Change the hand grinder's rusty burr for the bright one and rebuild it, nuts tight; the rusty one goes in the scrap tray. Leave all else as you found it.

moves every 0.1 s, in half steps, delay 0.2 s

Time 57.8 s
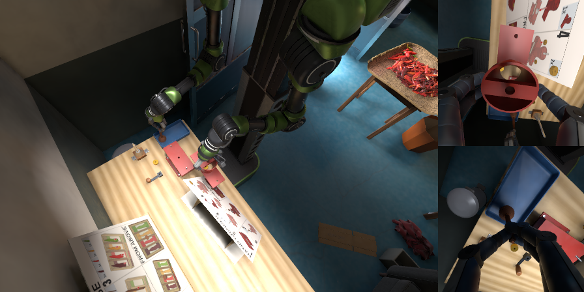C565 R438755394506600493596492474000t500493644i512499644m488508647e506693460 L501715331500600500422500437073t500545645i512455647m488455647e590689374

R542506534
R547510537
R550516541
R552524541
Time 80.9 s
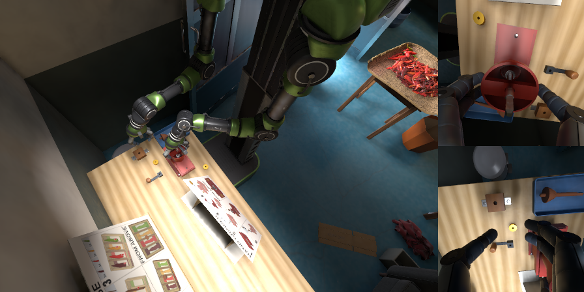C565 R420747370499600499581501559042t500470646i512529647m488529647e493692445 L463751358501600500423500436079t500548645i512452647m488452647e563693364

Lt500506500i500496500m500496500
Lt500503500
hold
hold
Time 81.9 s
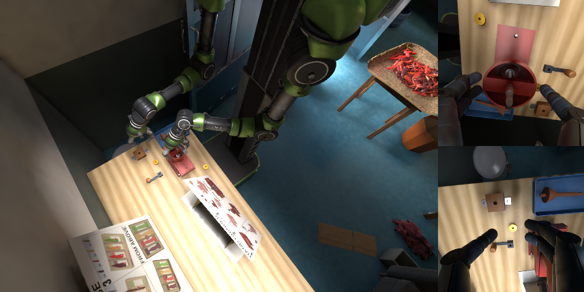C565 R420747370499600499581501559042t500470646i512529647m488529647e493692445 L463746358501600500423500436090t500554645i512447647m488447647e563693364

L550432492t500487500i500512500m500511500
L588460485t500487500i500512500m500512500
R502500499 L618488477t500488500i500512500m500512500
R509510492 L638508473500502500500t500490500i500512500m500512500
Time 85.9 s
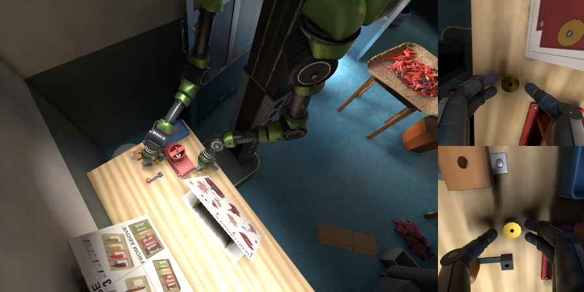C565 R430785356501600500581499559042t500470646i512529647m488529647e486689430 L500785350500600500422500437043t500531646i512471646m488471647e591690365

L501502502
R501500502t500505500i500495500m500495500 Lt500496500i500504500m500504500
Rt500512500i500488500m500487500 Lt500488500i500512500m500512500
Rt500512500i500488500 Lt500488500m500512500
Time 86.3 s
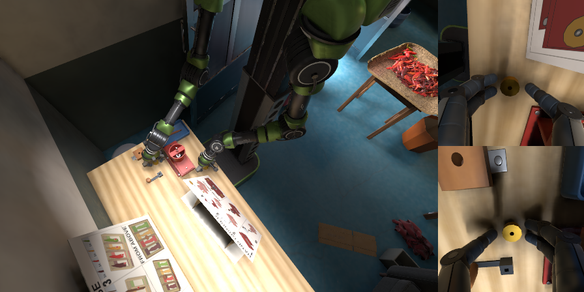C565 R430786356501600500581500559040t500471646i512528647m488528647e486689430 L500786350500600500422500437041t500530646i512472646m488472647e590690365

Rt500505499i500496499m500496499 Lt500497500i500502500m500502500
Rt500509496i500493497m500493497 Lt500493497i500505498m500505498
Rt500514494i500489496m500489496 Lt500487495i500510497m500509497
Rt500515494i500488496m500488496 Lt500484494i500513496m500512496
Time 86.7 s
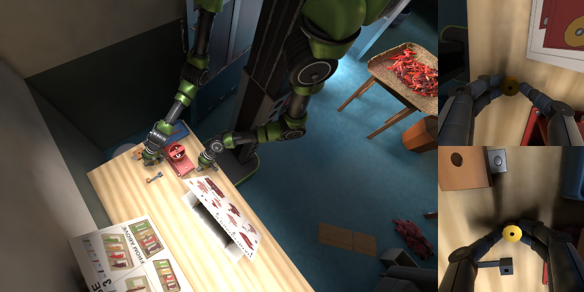C565 R430786356501600500581500559022t500480645i512520646m488520647e486689430 L500786350500600500422500437024t500521645i512479646m488480646e590690365

Ri500488496m500487496 Lt500486495
Lm500512496
Rm500488496
Li500512496
hold
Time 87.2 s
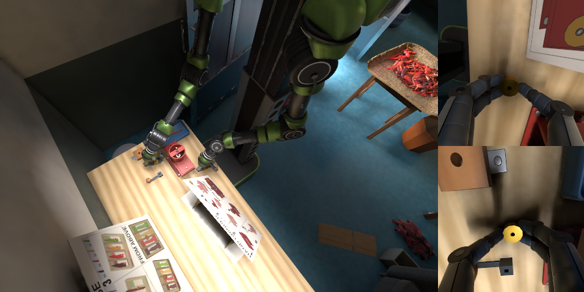C565 R430786356501600500581500559020t500482644i512519646m488519646e486689430 L500786350500600500422500437020t500518644i512481646m488481646e590690365

hold
R500480500 L502482501
R500460500 L502462501
R500434500 L502436501
R503414503 L499414502
R508392507 L494392500
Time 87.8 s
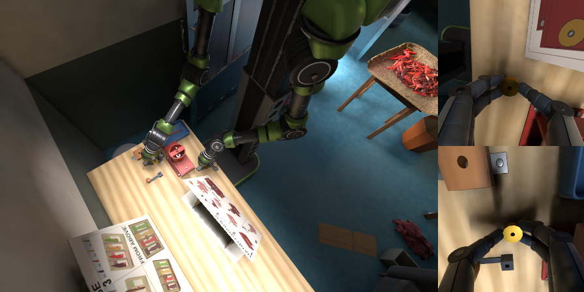C565 R430781356500600500581500559020t500482644i512519646m488519646e487689432 L500781350500600500422500437020t500518644i512481646m488481646e592689366

R519380514500498500500 L484382497500498500500
R544394534500488500500 L452394485498492499500
R570422557502478501500 L422420474498484499500
R587456571502474501500 L399452467498480499500
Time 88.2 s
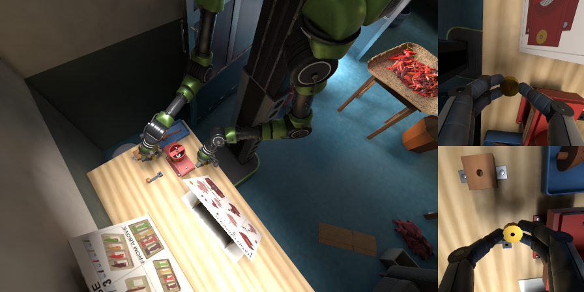C565 R432763357500600499580500560020t500482644i512519646m488519646e492692440 L498764349500600500423500436020t500518644i512481646m488481646e595688366

R590480574500474500500 L396476464500480500500
R580496566500478500500 L407492468500482500500
R565502553500482500500 L426500475500486500500
R546510535500488500500 L451508483
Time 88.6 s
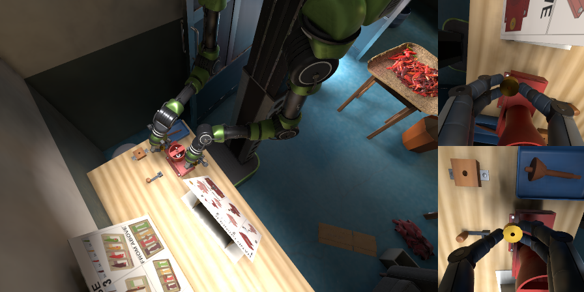C565 R446758368499600500571501571020t500482644i512519646m488519646e502693455 L481758344500600500430500428020t500518644i512481646m488481646e579692366

R529514521 L474514490
R514514510 L489512495
R507508504501498498500
hold
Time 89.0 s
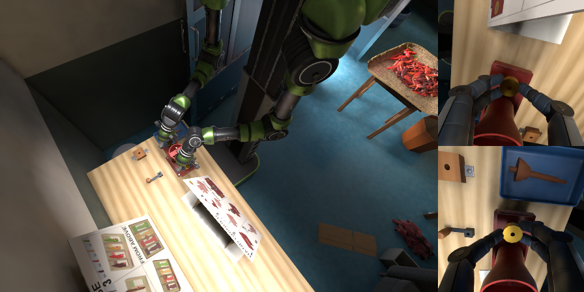C565 R452760373499600500567501574020t500482644i512519646m488519646e505693461 L475760342500600500433500426020t500518644i512481646m488481646e572693365

hold
hold
L501500502
R501502502 L501504502
R501508502 L501508502
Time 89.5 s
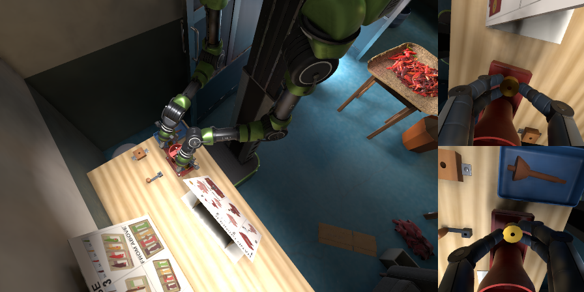C565 R452761373500600500566500575020t500482644i512519646m488519646e505693461 L475761341500600500433500426020t500518644i512481646m488481646e572693365

R501512502 L499510502
R500510500 L498510499
R498506499 L498508499
R498502501 L499504502
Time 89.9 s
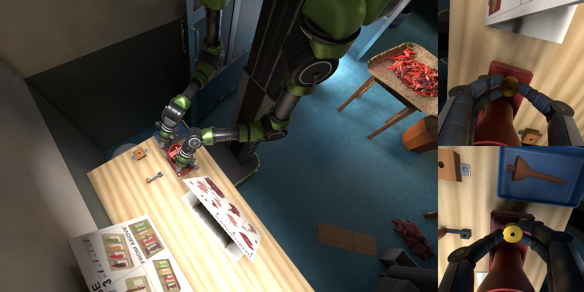C565 R452762373500600500566500575020t500482644i512519646m488519646e505693461 L474762342500600500433500426020t500518644i512481646m488481646e571693365

R499502504 L500502506
R502500507 L502502507
R506502506 L505502506
R509502505t500513496i500488496 L507502504
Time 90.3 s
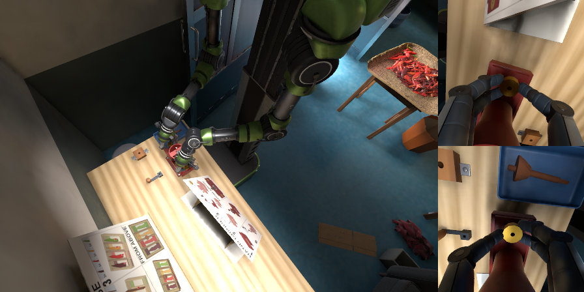C565 R451763373500600500566500575020t500482644i512519646m488519646e505693461 L474763342500600500433500426020t500519644i512481646m488482646e571693365

L510502501
R507502498 L509502499
R506502495 L507502496
R504502495 L504502495
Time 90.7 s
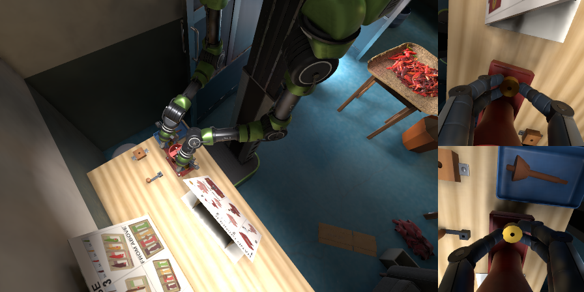C565 R452763373500600500566500575020t500481645i512519646m488518646e505693461 L475763342500600500433500426020t500519644i512481646m488482646e571693365

R499502496 L500502494
R496500499 L497502497
L496500501
R499498502 L499500504
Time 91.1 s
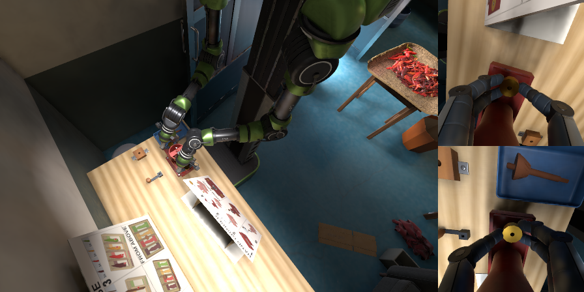C565 R452763373500600500566500575020t500481645i512519646m488518646e505693460 L475763341500600500433500426020t500518644i512481646m488481646e571693365

R501502502 L501500502
R501504502 L501504502
R503506503499506502500 L501506502500504500500
R501506502499518502500 L501506502500518500500
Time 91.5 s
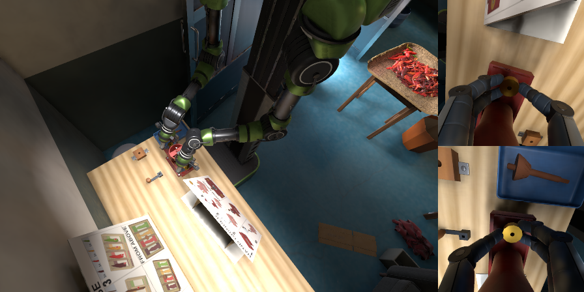C565 R452764373500600500566500575020t500481645i512519646m488518646e505693460 L475764342500600500433500426020t500519644i512481646m488482646e571693365

R501506502500534500500 L501504502500532500500
R501504502500544500500 L503502503500542500500
R501502502500548500500 L501502502499548502500
R499500502499550502500 L501502502499550502500
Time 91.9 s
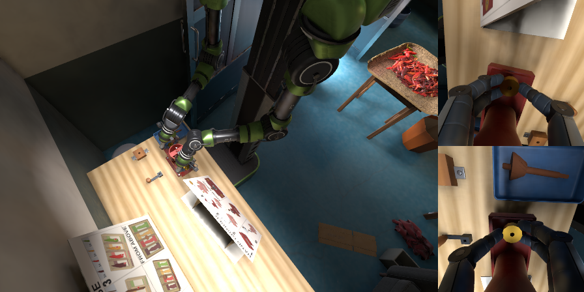C565 R452765373500600500577500564020t500481645i512519646m488518646e504693460 L475765342500600500423500436020t500519645i512481646m488482646e572693365

R499500502499546502500 L501500502499546502500
hold
R499500502500516500500 L501500502500516500500
hold
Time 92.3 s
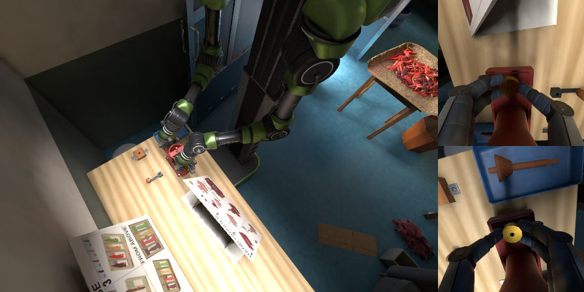C565 R452765373499600500590501543020t500481645i512519646m488518646e503693458 L475765342500600500410500457020t500519645i512481646m488482646e574693366

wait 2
Rt500512495i500490496m500489496 Lt500488496m500510497
Rt500505498i500495498m500495498 Lt500495499i500505499m500505499
Rt500499500i500501500m500501500 Lt500501500i500499500m500499500
Rt500498500i500502500m500502500 Lt500501500i500498500m500498500
hold
Rt500499500
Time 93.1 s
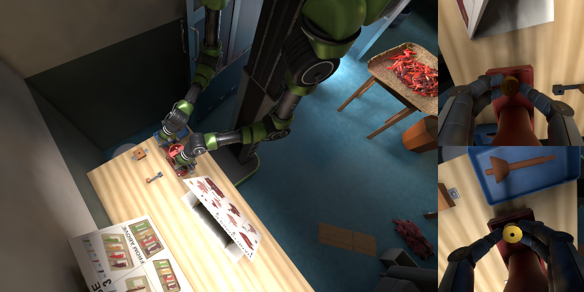C565 R452765373500600500591500541024t500480645i512520646m488520646e503693458 L475765342500600500409500459024t500521645i512479646m488481646e574693366

R502500501 L502500501
R504500501500492500500 L502500501499490502500
R504500501500480500500 L504500499499476502500t500500499i500501500
R515500511500470500500 L516500509500464500500
R530500524500466500500 L530500524500458500500
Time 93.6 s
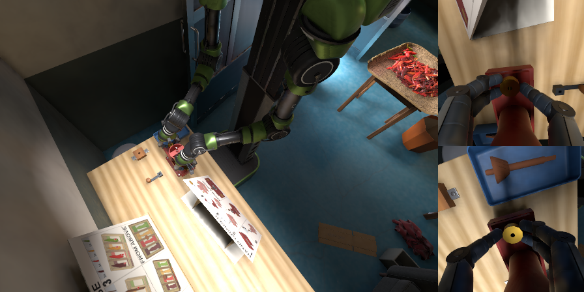C565 R452765373500600500590500543025t500479645i512521646m488521646e503693458 L475765342500600500410500457025t500521645i512479646m488480646e574693366

R522500538500472500500 L521498536500464500500
R497500545t500504499 L495500543t500495499
R472502537t500510498 L472500531t500489498
R457502518t500512497 L457500512t500487498
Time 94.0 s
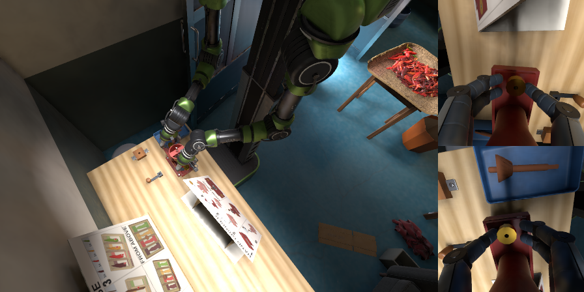C565 R454765376500600500582501558034t500470647i512521646m488521646e506693464 L476765345499600500421499439034t500530646i512479646m488480646e575693365

R460500488t500510498 L461498484t500489498
R471500460t500501500 L471498458t500499500m500499500
R493500441t500497501m500501500 L497500443t500504501i500499500
R520498435t500496501i500501500 L522500436i500501500
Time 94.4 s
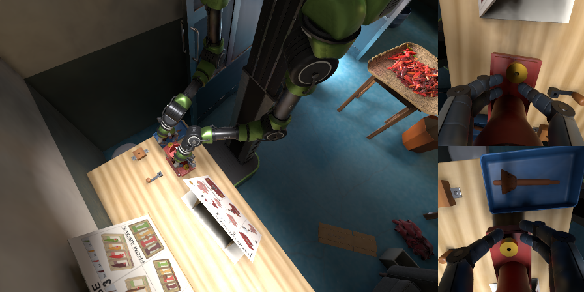C565 R448765378500600500581500559022t500482644i512521646m488521646e505693460 L471765346500600500422500437021t500517644i512479646m488480646e568693364

R541496439t500497501i500501501m500492499 L545500443i500509499
R554496452m500486498 L557500459i500515497
R556498475i500494499m500486497 L558500480t500501500i500515497
R549500504i500490498m500495499 L550502509i500505499m500512498
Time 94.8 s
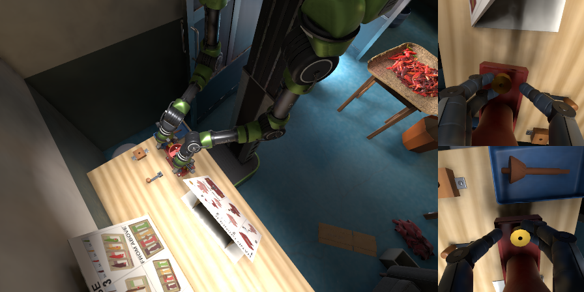C565 R451765371500600501581499559034t500478645i512530648m488527648e502693456 L473765339500600501423500437034t500522645i512472648m488469648e572693366

R530500538i500493498m500501500 L528500540i500499500
R508498561i500498500m500503501 L505498560i500497501m500501500
R481498568i500501501 L478496564
R460500561 L457498560
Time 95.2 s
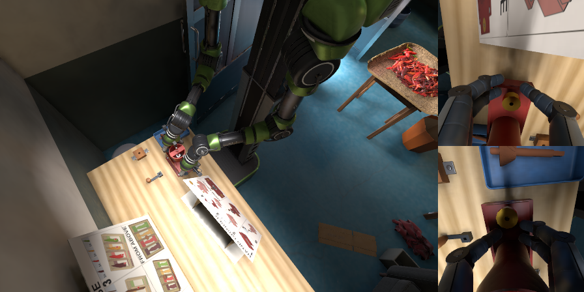C565 R457765370500600500581500559026t500477645i512520646m488520646e504693461 L481765339500600500422500437025t500522645i512480646m488480646e578692366

R447504551i500501500 L442500547
R445502529t500512498 L444500525t500487498
R458498495t500511498 L457498489t500489498
R472498462t500503499 L475498459t500498500
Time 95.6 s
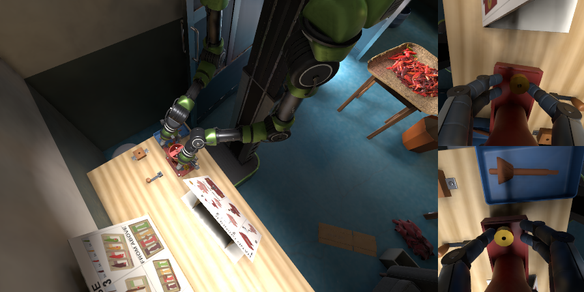C565 R451765378500600500581500559031t500474646i512522647m488521647e507693463 L474765347500600500422500437030t500526646i512479647m488479646e571693364

R497498441t500499500 L502500440
R520500433 L524500434t500503501
R542498438 L547502441
R553498451t500499500m500488498 L555500458i500514497
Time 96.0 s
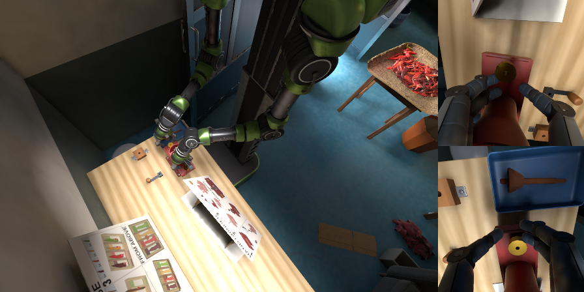C565 R447765375500600501581499559031t500478645i512522647m488531648e503693457 L470765343500600500422500437031t500522645i512467648m488479646e568693365

R555498477i500494499m500488497 L558500482i500514497
R548498506i500490498m500496499 L550502509i500504499m500511498
R530500538m500500501 L528500540i500499501m500507499
R509498559i500498500m500502501 L505498560m500502500
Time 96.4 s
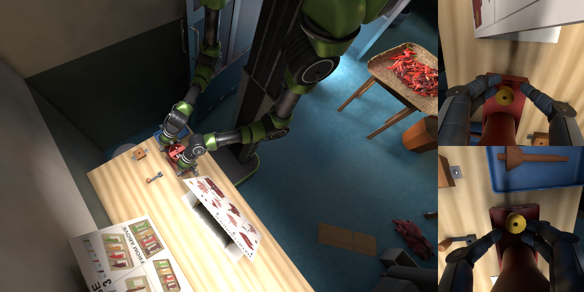C565 R455765368500600500581500559028t500477645i512524647m488520646e503693457 L478765337500600500422500437028t500523646i512480646m488476647e576693366

R482498566i500501500 L478496564m500499501
R460498561 L457498560i500499500
R446502552t500507499 L442500545t500491498m500499500
R444502531t500512498 L445500523t500486497
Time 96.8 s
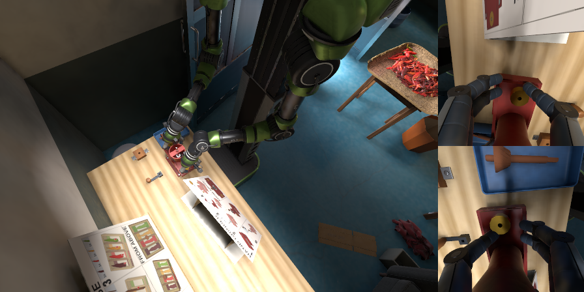C565 R456765374500600499580501560037t500468647i512521646m488522647e506693463 L479765343499600499423499437038t500534647i512478647m488479647e576693365

R458500495t500511498 L457498489t500489498
R472498460t500503499 L475498459t500498500
R496498438t500499500 L499500441t500502500
R520500433 L524500434
